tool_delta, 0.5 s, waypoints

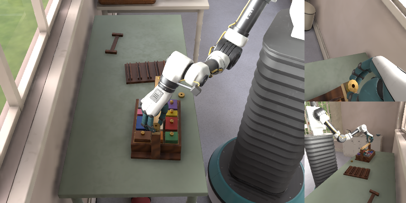R 13 849 753, 1 100 0, -77 0 -64, 21, tips 14 29 125, 24 65 125, 7 64 125, -10 40 60, -21 39 54. Base. Camera 1030, 0 70 71, 100 0 0

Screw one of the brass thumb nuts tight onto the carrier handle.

R501501499500499618485t504513497i499495498m500495498r500502496l500501499 B500500500
